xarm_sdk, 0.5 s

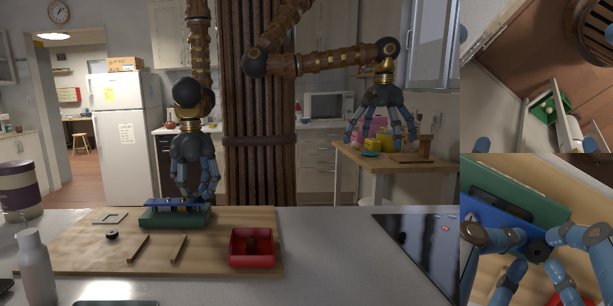R 538 -225 947, 0 0 -100, 37 93 0, 38, tips 0 -29 179, 29 0 179, 0 29 178, -28 0 178. L 338 381 1044, 0 0 -100, 0 -100 0, 195, tips 0 110 179, 110 0 179, 0 -110 179, -110 0 179. Camera 1289 -91 1231, -97 -4 -22, -3 100 -5
right.set_servo_cartesian([538.3, -225.4, 946.6, 179.8, 0.0, 158.5])
right.set_gripper_position(167)
right.move_thumb(0.0, -29.1, 178.7)
right.move_index(29.0, -0.2, 178.7)
right.move_middle(-0.3, 28.9, 178.5)
right.move_ring(-28.5, -0.3, 178.3)
left.set_servo_cartesian([338.1, 381.4, 1043.6, -179.9, 0.1, 0.0])
left.set_gripper_position(850)
left.move_thumb(0.0, 109.7, 178.8)
left.move_index(109.8, 0.0, 178.8)
left.move_middle(0.0, -109.8, 178.8)
left.move_ring(-109.8, 0.0, 178.8)

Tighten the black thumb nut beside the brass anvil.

right.set_servo_cartesian([538.4, -224.7, 946.8, 179.9, -0.3, 212.6])
right.move_thumb(0.0, -28.3, 178.6)
right.move_index(29.2, -0.2, 178.8)
right.move_middle(-0.3, 28.6, 178.6)
right.move_ring(-28.8, -0.3, 178.4)
left.set_servo_cartesian([338.2, 381.3, 1043.6, -179.9, 0.1, 0.0])
